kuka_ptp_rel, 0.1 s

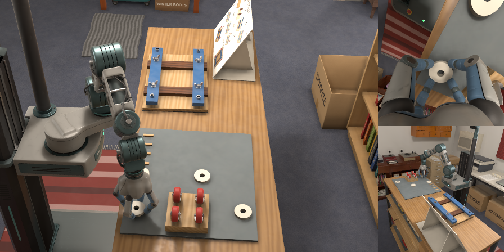R joints -36 104 26 104 1 50 -52, 341 -263 39, -1 0 -100, 96 -27 0, 52, tips 0 -35 157, 35 0 157, 0 36 157, -36 0 157. Torso joints 588. Base. Camera 514 -1280 1308, -1 75 -67, 100 3 2

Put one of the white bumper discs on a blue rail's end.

PTP_REL {A1 -0.98, A2 -0.97, A3 -2.22, A4 0.20, A5 0.02, A6 2.04, A7 1.92}
GRIP(37.3)
